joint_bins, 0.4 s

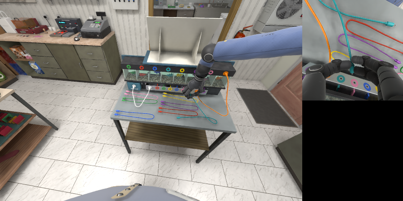R joints 109 36 -125 105 -60 4 48, 787 -214 91, 10 3 -99, -31 95 0, 2, tips 0 -15 159, 15 5 160, -15 13 161. Torso joints 741. Base. Camera 137 4 707, 68 9 -73, 13 -99 0

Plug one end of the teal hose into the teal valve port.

119 123 133 109 122 127 185 0 128 130 127 128 126 127 128 125 127 127 128 128 128
